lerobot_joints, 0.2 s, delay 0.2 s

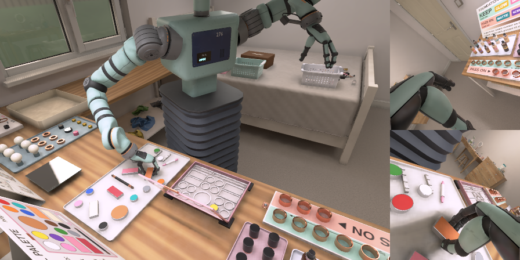R joints -39 45 7 114 -116 65 89, 171 -372 17, 1 0 -100, 55 84 0, 23, tips 13 20 104, 20 56 105, 5 56 105. L joints 112 79 -89 131 -127 86 -124, 418 176 411, 0 0 -100, -100 0 0, 81, tips 13 10 103, 18 -89 104, 3 -90 105. Torso joints 325. Base. Camera 863 -554 642, -73 43 -53, 53 85 -4
{"right_j1.pos": -38.5, "right_j2.pos": 44.7, "right_j3.pos": 7.0, "right_j4.pos": 113.6, "right_j5.pos": -115.6, "right_j6.pos": 64.8, "right_j7.pos": 88.5, "right_grip.pos": 29, "right_thumb_x.pos": 12.7, "right_thumb_y.pos": 20.2, "right_thumb_z.pos": 104.2, "right_index_x.pos": 19.8, "right_index_y.pos": 56.0, "right_index_z.pos": 105.5, "right_middle_x.pos": 5.1, "right_middle_y.pos": 56.1, "right_middle_z.pos": 105.0, "left_j1.pos": 112.5, "left_j2.pos": 78.8, "left_j3.pos": -88.5, "left_j4.pos": 131.3, "left_j5.pos": -126.9, "left_j6.pos": 85.6, "left_j7.pos": -124.2, "left_grip.pos": 100, "left_thumb_x.pos": 12.7, "left_thumb_y.pos": 10.3, "left_thumb_z.pos": 103.3, "left_index_x.pos": 17.8, "left_index_y.pos": -89.0, "left_index_z.pos": 104.3, "left_middle_x.pos": 3.4, "left_middle_y.pos": -89.5, "left_middle_z.pos": 105.2, "t1.pos": 325.0, "forward.pos": 0.0, "left.pos": 0.0, "turn_left.pos": 0.0}

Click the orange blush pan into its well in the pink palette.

{"right_j1.pos": -38.5, "right_j2.pos": 46.3, "right_j3.pos": 7.3, "right_j4.pos": 115.2, "right_j5.pos": -115.3, "right_j6.pos": 66.1, "right_j7.pos": 88.6, "right_grip.pos": 11, "right_thumb_x.pos": 13.6, "right_thumb_y.pos": 33.6, "right_thumb_z.pos": 100.5, "right_index_x.pos": 18.9, "right_index_y.pos": 48.8, "right_index_z.pos": 103.5, "right_middle_x.pos": 4.6, "right_middle_y.pos": 50.1, "right_middle_z.pos": 103.0, "left_j1.pos": 112.5, "left_j2.pos": 78.8, "left_j3.pos": -88.5, "left_j4.pos": 131.3, "left_j5.pos": -126.9, "left_j6.pos": 85.6, "left_j7.pos": -124.1, "left_grip.pos": 100, "left_thumb_x.pos": 12.7, "left_thumb_y.pos": 10.3, "left_thumb_z.pos": 103.3, "left_index_x.pos": 17.8, "left_index_y.pos": -89.0, "left_index_z.pos": 104.3, "left_middle_x.pos": 3.4, "left_middle_y.pos": -89.5, "left_middle_z.pos": 105.3, "t1.pos": 325.0, "forward.pos": 0.0, "left.pos": -0.2, "turn_left.pos": 0.0}
